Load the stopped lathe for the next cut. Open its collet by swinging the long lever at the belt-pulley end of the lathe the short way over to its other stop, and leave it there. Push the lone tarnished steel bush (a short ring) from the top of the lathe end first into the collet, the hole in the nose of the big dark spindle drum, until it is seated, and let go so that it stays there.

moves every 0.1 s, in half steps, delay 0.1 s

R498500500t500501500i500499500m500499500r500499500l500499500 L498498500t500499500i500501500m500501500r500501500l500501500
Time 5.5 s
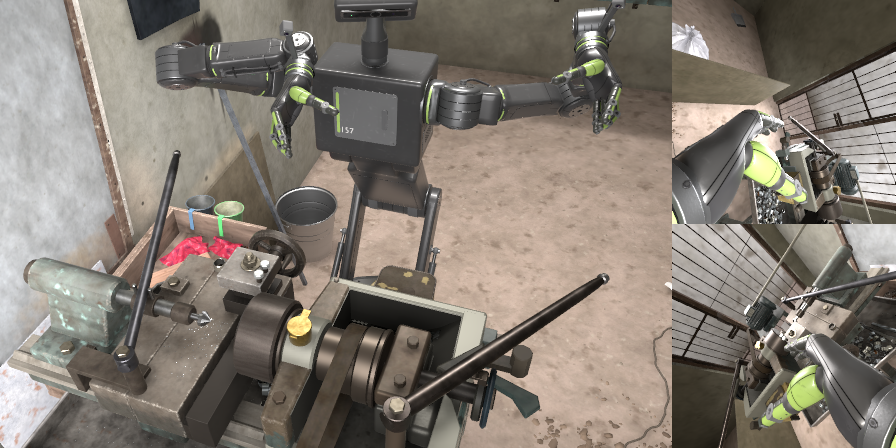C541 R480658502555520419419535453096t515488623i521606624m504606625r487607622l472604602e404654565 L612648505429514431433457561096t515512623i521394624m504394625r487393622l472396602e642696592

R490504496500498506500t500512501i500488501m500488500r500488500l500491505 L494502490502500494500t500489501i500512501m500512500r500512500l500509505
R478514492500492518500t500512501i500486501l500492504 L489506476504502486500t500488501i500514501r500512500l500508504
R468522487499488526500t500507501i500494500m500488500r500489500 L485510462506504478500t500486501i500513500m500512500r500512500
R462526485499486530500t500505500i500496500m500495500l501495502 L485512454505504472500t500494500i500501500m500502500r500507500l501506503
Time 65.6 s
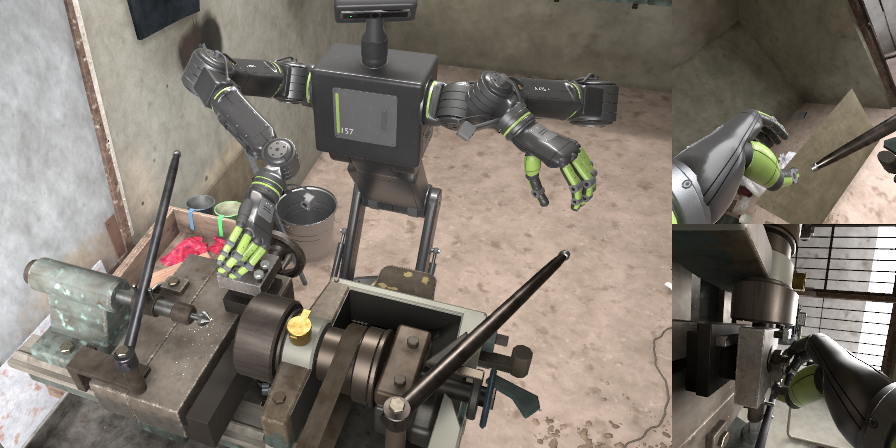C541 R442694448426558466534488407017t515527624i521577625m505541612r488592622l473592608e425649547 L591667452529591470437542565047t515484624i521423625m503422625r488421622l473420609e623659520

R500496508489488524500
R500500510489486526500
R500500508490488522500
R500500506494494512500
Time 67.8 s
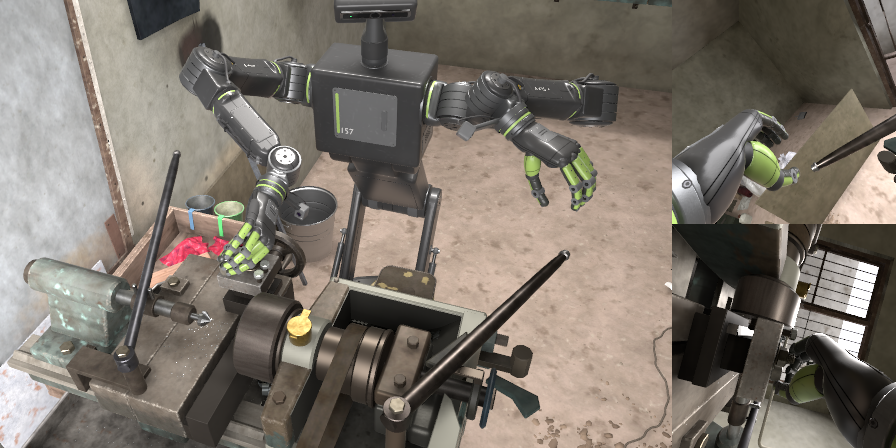C541 R442694448421540454545487412007t514533625i521569626m505541612r488592622l473592608e424649548 L591667452529591470437542565047t515484624i521423625m503422625r488421622l473420609e623659520

Rt503515495i499485496
hold
hold
R498490502
R498482500500502498500
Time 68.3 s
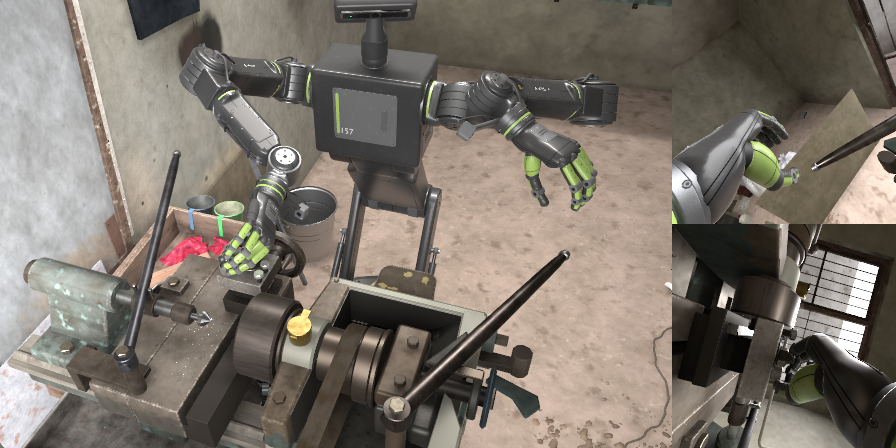C541 R442694448421540454545487412006t515534624i521569626m505541612r488592622l473592608e424649548 L591667452529591470437542565047t515484624i521423625m503422625r488421622l473420609e623659520

R498482496500504490500
R498486492502504482500
R494490486503508474500
R492490482503510468500
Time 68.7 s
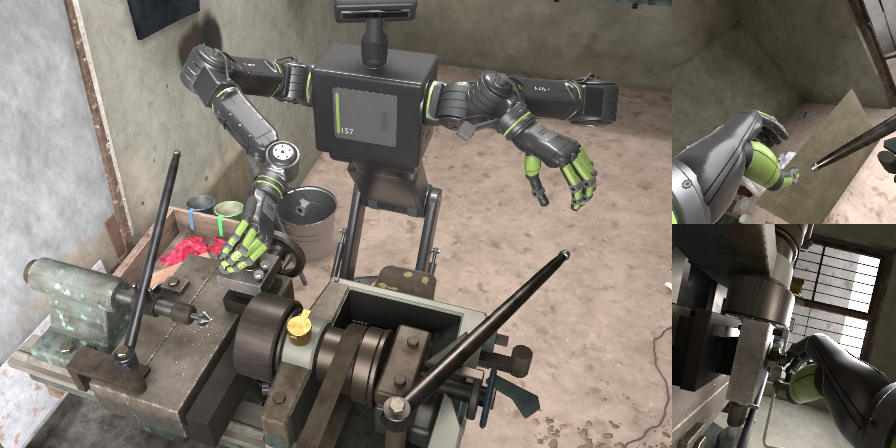C541 R442691447423545456542485411006t515534624i521569626m505541612r488592622l473592608e424649548 L591667452529591470437542565047t515484624i521423625m503422625r488421622l473420609e623659520

R494492480501510466500
R494492480501512464500
R494494480503512464500
R494496480503510464500
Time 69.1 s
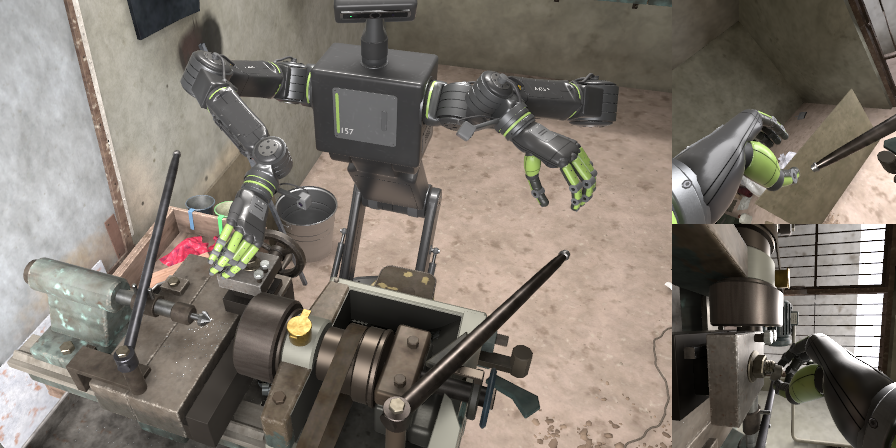C541 R441691442433564463530478407006t515534624i521569626m505541612r488592622l473592608e425651547 L590667452529591470437542565047t515484624i521423625m503422625r488421622l473420609e623659520

R494500480501510466500
R494502480501512466500
R494504480503512466500
R494504482503512466500
